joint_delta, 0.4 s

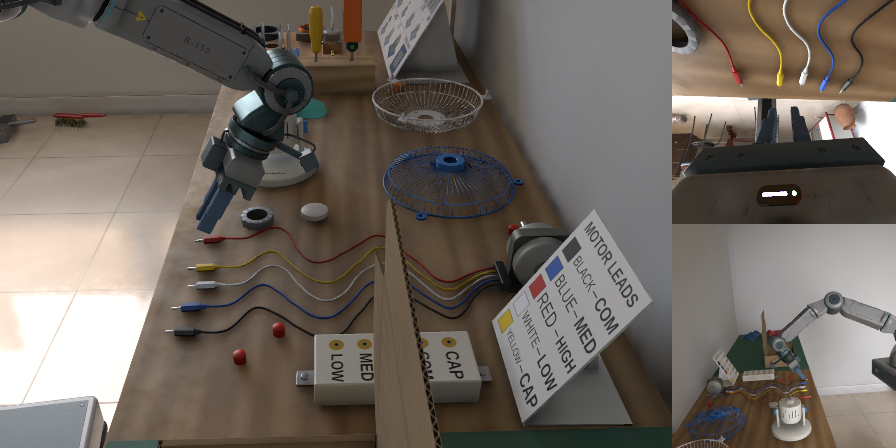R joints 28 61 34 74 -33 88 -172, 565 -110 91, -53 -6 -85, 8 -100 2, 19. Torso joints 543. Camera 628 -920 589, 13 83 -54, 99 -15 -1

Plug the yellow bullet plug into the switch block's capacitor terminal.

R511555545467448537502500
